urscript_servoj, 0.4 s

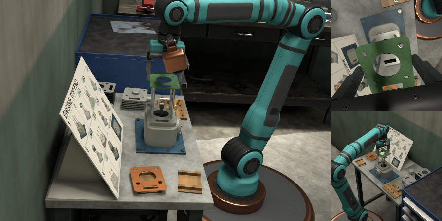R joints -15 -20 110 -1 90 -71, 440 100 231, 0 -1 -100, -100 7 0, 95. Camera 665 1305 728, -17 -88 -45, -98 15 9
servoj([-0.2640, -0.3418, 1.9212, -0.0103, 1.5643, -1.2359])
rq_move(34)

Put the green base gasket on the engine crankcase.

servoj([-0.2632, -0.3427, 1.9524, -0.0100, 1.5365, -1.2365])
rq_move(41)
